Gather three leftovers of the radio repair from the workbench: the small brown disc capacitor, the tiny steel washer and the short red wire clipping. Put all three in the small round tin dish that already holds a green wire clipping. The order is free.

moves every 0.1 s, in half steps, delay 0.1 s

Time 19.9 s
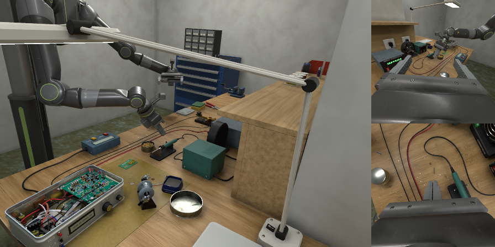C522 R482609479545583533558500419001e384562451 L483570555504507400400504497110e414536604

R519442426499532504500
R522450418500534502500
R520458418500534502500
R520462420499534504500
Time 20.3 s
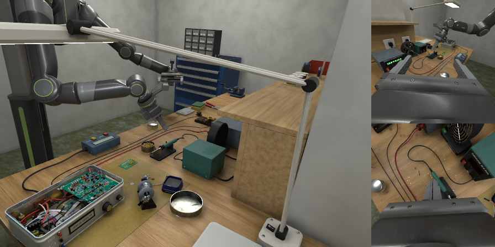C522 R486597464550584522539501408001e386556439 L483570555504507400400504497110e414536604

R520466422499534504500
R520468424500536502500
R517470426500536502500
R517470426500534502500
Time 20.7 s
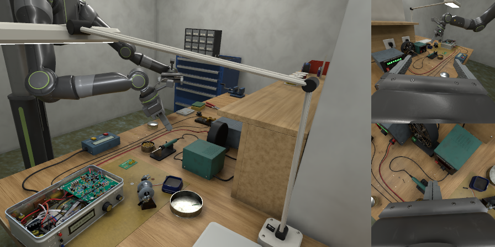C522 R491589446551585509513502401001e390549430 L483570555504507400400504497110e414536604

R517470426499534504500
R515472425499534504500
R518472424500534502500
R518472424500536502500
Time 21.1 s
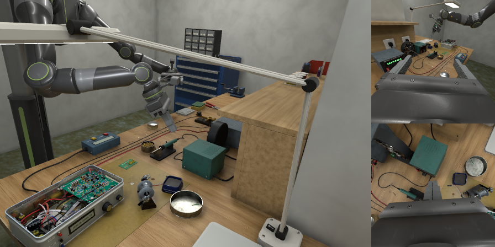C522 R496583429550587495487502401001e395542424 L483570555504507400400504497110e414536604

R518470422499536504500
R516470420499534504500
R519470414499534504500
R519470412499534504500
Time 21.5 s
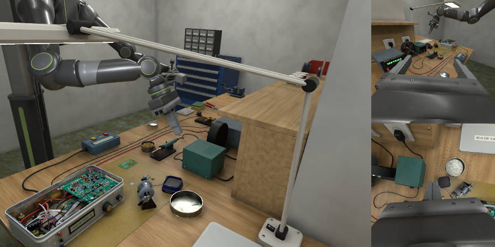C522 R500578411544588483460502408001e402535420 L483570555504507400400504497110e414536604

R519470412498530502500
R517474416498526502500
R515480427500516500500
R513486443500508500500
